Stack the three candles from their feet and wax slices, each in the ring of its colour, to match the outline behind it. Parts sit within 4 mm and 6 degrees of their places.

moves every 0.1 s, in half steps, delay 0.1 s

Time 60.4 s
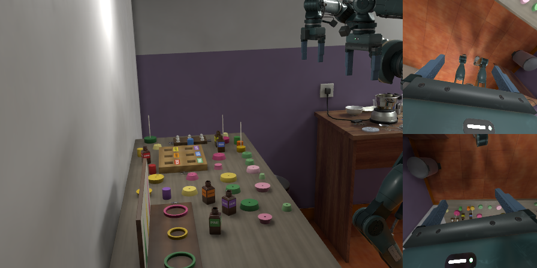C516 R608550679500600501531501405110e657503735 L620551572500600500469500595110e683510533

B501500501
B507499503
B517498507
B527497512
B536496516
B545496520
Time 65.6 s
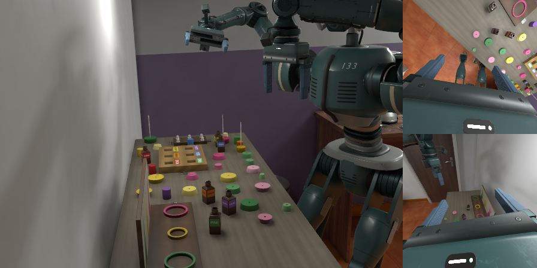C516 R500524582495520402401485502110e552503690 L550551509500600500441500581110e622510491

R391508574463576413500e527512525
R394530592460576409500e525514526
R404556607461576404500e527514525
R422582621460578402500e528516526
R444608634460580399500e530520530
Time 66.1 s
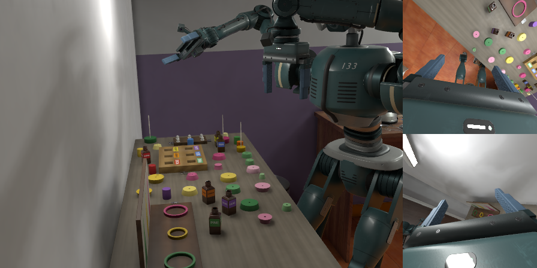C516 R472531605441515420448568551110e559506696 L550551509500600500441500581110e622510491

R474632644467580399500e534524532
R503636642478576409500e534528532
R531630628490566422500e535528529
R548614617503554435500e532528526
R556596611514544446500e531528524
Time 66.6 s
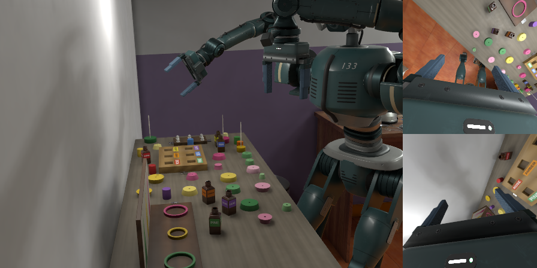C516 R471565640429558460548581534110e568512704 L550551509500600500441500581110e622510491

R560580608523536454500e530530522
R559566603529528462500e526530520
R557554600531524468500e523532520
R557544597534522472500e522532518
R557536593533520474500e519532515
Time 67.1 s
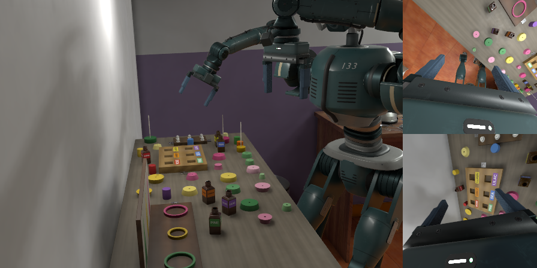C516 R487584667450586495582550528110e576521710 L550551509500600500441500581110e622510491

R554526587532518476500e517532515
R554520580530516477500e515530513
R551516572527514479500e514530512
R550512565525514480500e513528510
R547508557523514480500e510526510
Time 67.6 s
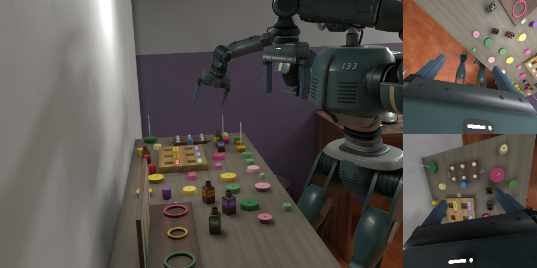C516 R502591688471593524594524523110e581529714 L550551509500600500441500581110e622510491

R542506548519512483500e508522507
R539504541516512485500e504524505
R537502535515510486500e506520505
R531500527513508487500e504518505
R524500522513508490500e501514504
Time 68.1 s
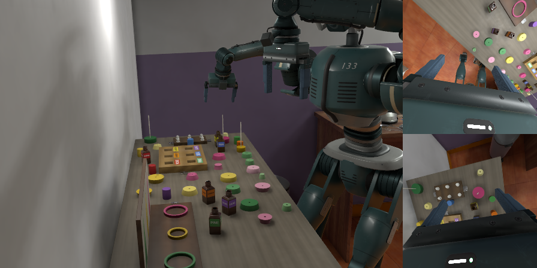C516 R513592700488591541599506515110e584536716 L550551509500600500441500581110e622510491

R521500517509506493500e498512501
R515500513505504494500e501508502
R509500508502504496500e501504502
R502500503502502499500e497502500
R500500500
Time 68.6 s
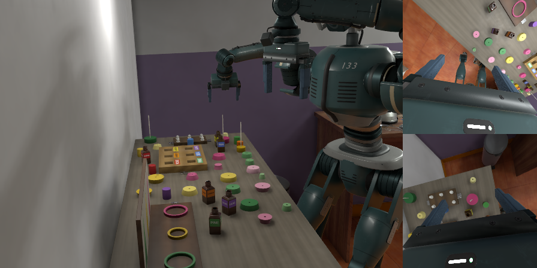C516 R517592703495589546599500510110e584538717 L550551509500600500441500581110e622509491

hold
hold
R500516500500500500460
R498538497500500500460
R494568495500500500460
R488592494500500500467e466510501
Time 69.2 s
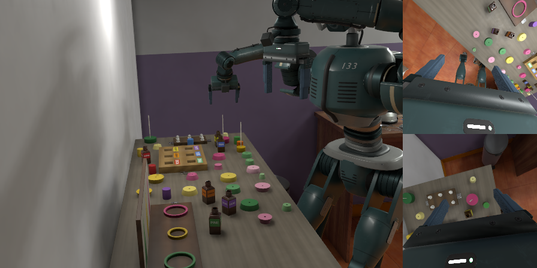C516 R517596703495588547599500510099e583539717 L550551509500600500441500581110e622510491

R490606497e460514501
R496610498e460516501
R500606500e455514497
R500598500501500502500e451516495
R500574500e461516495
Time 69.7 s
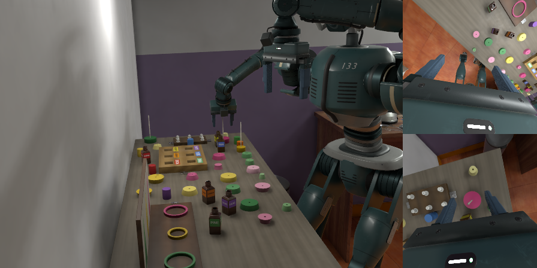C516 R515623702495588546599500510066e573542717 L550551509500600500441500581110e622510491

R500548500500500500500
R500526500
R500510500
hold
R500500500
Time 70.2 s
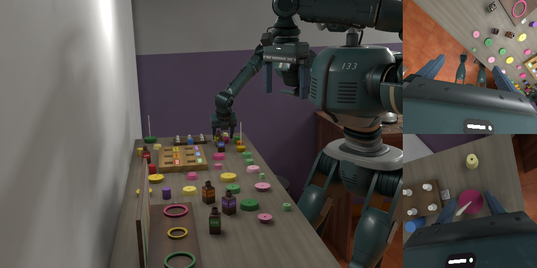C516 R515635702495588547599500510066e566544716 L550551509500600500441500581110e622510491

R500500500500500500485
hold
hold
hold
hold
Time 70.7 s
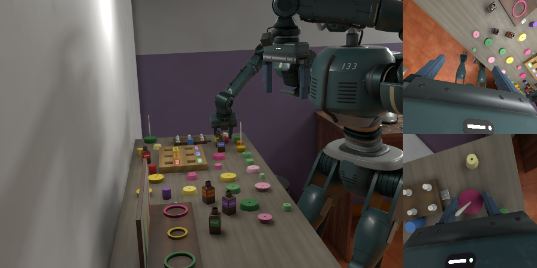C516 R515636702495588547599500510055e566544716 L550551509500600500441500581110e622510491

hold
R500482500 L508496497
R500460500 L516490495
R502430499 L533480490
R499408496e545486506 L546472485
R499394488500498500500e545494506 L558464480
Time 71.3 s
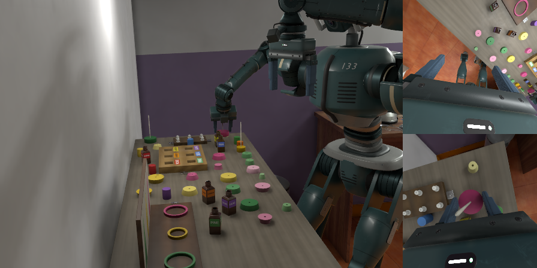C516 R515625702495588547599500510055e570542717 L555548508500600500441500581110e625509490

R496394478499494498500 L564462478
R489414460499488498500 L566460477
R482438438500482500500 L566460477
R478470416500476500500 L560464479
R476498400500472500500 L551470484e545490503
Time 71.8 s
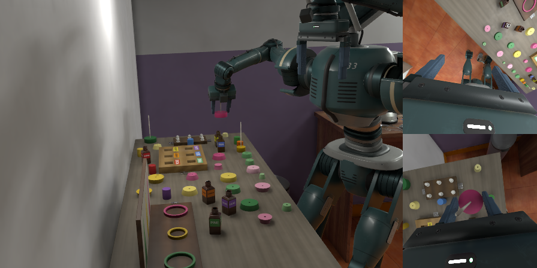C516 R513602691490588546598500521055e574541717 L572538502500600500441500581110e640509486

R473512390500468500500 L536478487e536484510
R472516388500468500500 L522486493e525486509
R471516391500468500500 L510494497
R473514390500468500500
R473514390500468500500
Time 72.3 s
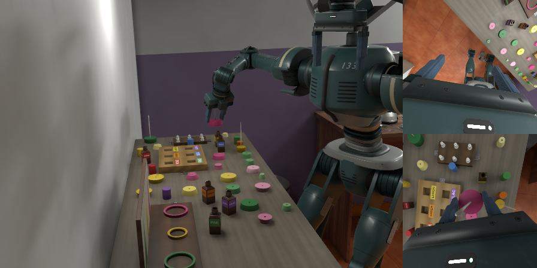C516 R505605662477588541588500548055e548548711 L579534500500600500441500581110e648506487

R473514390500470500500
R474514388499468498500
R474514388500468500500
R473514390498468501500e432532416
R473514387498468501500
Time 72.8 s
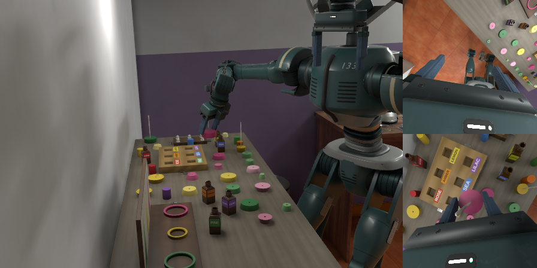C516 R499609632467588533570500571055e524560692 L579534500500600500441500581110e648506487

R474512388500468500500
R476516387499468498500
R476514390497468500500
R474514388498468501500
R474514388500468500500
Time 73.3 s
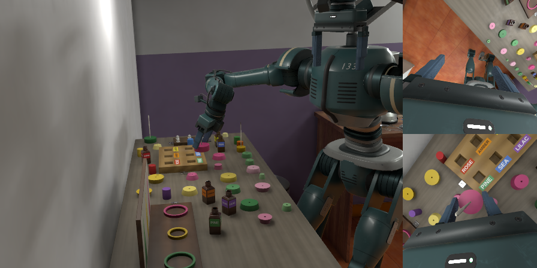C516 R492612602459588522547500588055e510566668 L579534500500600500441500581110e648507487

R474514388499468498500
R474514388497468500500
R477514389498468501500
R476514387498468501500
R476514387497468500500
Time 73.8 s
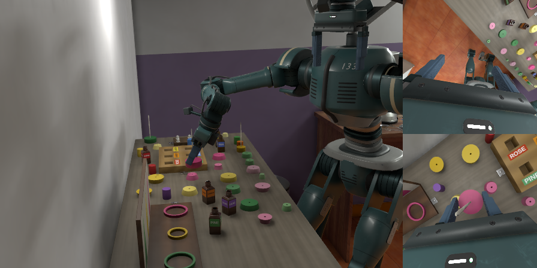C516 R485616572454588510519499598055e506570645 L579534500500600500441500581110e648507487

R474514388497468500500
R476514390498468501500
R474514388498468501500
R476514387497470500500
R477516392497470500500
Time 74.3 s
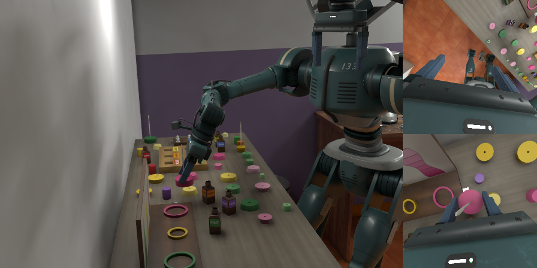C516 R479620542453588496490499599055e509571622 L579534500500600500441500581110e648507487

R479520405497472500500
R484526437498480501500
R491526469
R495520491
R498510497499498498500
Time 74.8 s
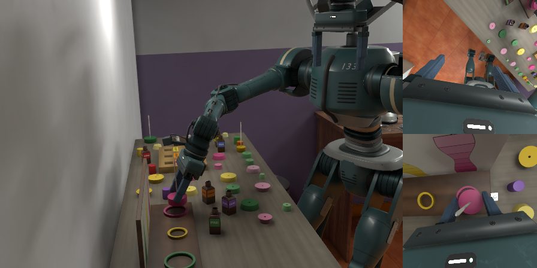C516 R475626524454588488473500596055e516572605 L579534500500600500441500581110e648507487

hold
R500500500500500500500
hold
hold
R495502494
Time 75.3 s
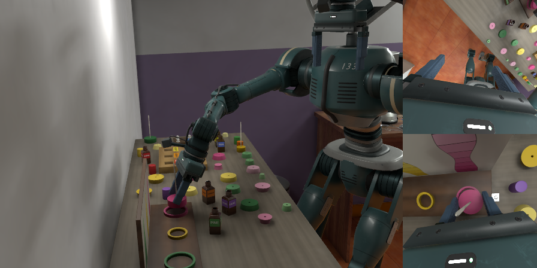C516 R475626524455588487473500596055e516572604 L579534500500600500441500581110e648507487

R493506488
R494510489
R495512494
R498514497
R499516498
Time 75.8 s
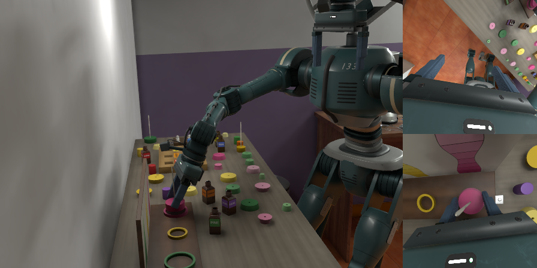C516 R474629522455588487473500596055e518573601 L579534500500600500441500581110e648507487

R500516500
R501514502
hold
R500504500500500500510
hold
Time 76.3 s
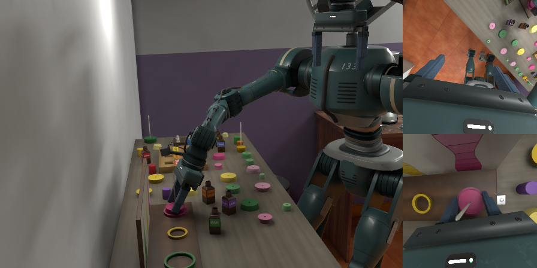C516 R474632522455588487473500596055e519575601 L579534500500600500441500581110e648507487

hold
hold
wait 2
R514494505e491492512
R528486514
R531478540500504500500
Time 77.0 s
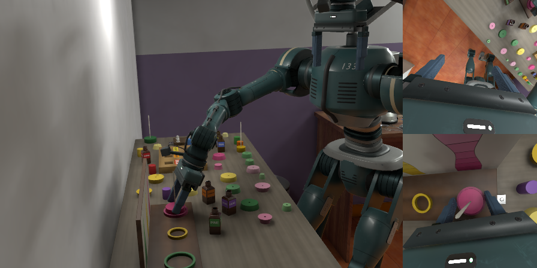C516 R475632522455588487473500596065e518574602 L579534499500600500441500581110e648507487

R523476566500506500503 L500500500
R502478587498508501500
R483480602500510503500
R472482608501512502500
R469482607501512502500
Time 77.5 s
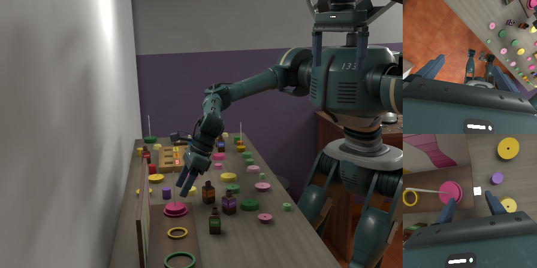C516 R478626540453588489478501598068e509573621 L579534499500600500441500581110e648507487

R468482608501512502500
R469482607501512502500
R469482607500512500500e497480591
R471482606500512500500
R471482606501512502500
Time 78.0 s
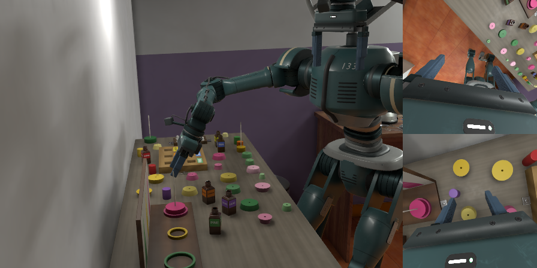C516 R470621568451587494489500599068e506570647 L579534499500600500441500581110e648507487

R472484605501510502500
R471482606500510503500
R471480606500512503500
R471482606501512502500
R469484604501512502500
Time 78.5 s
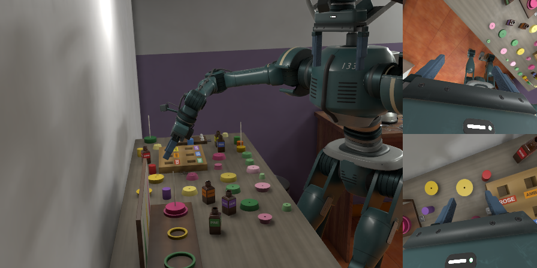C516 R463616597449586499499500600068e511565670 L579534499500600500441500581110e648506487

R469482604501512502500
R471482606501512502500
R472482605500510503500
R472482605500510503500
R471480606500512503500
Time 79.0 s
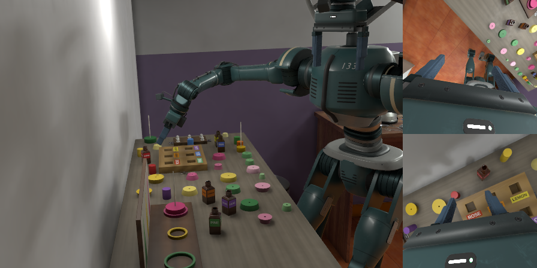C516 R455612625448585505509500600068e521560688 L579534499500600500441500581110e648506487

R471482606500512500500
R471482606501512502500
R472482605501512502500
R471482606500510503500
R471482606500510503500
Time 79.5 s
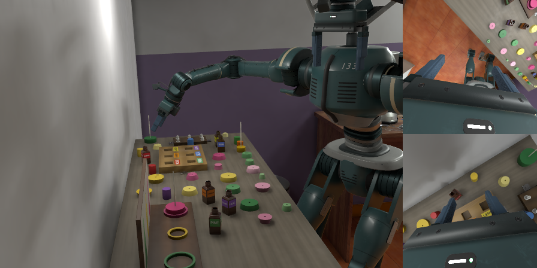C516 R447607654447584511520500598068e531556699 L579534499500600500441500581110e648506487

R472482605501512502500
R472480605501512502500
R471480606501512502500
R472482608500512503500
R472482605501510504500
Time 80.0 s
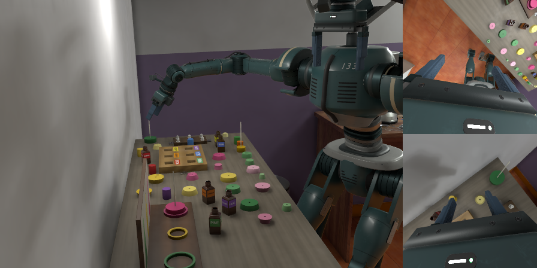C516 R439602682447583517530500595068e537553704 L579534499500600500441500581110e648506487

R473484602502510503500
R473492596501510502500
R478502586501510502500
R486514554
R492522526
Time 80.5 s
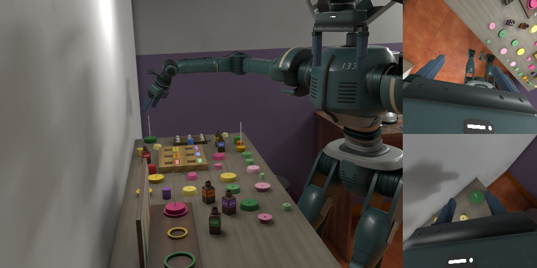C516 R432599709448582522539500592068e536553704 L579534499500600500441500581110e648506487

R496516508501502502500
hold
R502500499500500500500
hold
hold
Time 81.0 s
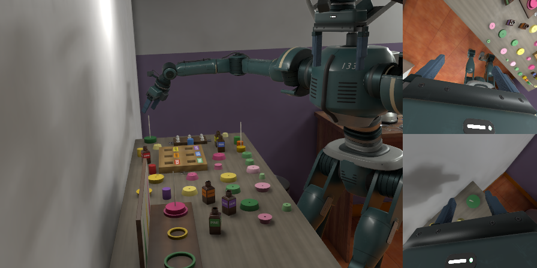C516 R431602712447582523540500592068e536553703 L579534499500600500441500581110e648506487

R499518498
R496540498
R496570498
R496592498
R498604497
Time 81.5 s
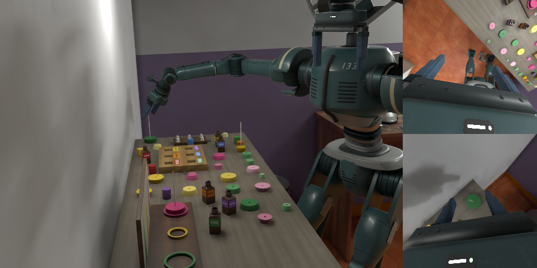C516 R431610712448582523540500592068e534554702 L579534499500600500441500581110e648506487

R500598500
R500578500
R500552500
R500526500
R500510500
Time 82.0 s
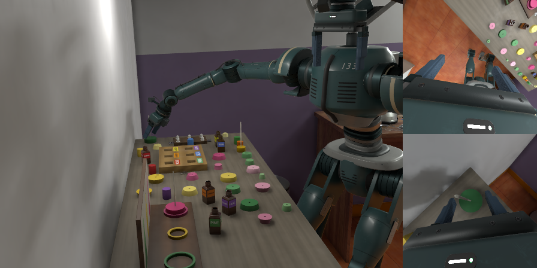C516 R431633711448582522540500592068e530560698 L579534499500600500441500581110e648506487

hold
R500500500
R500500500501500502486
hold
hold
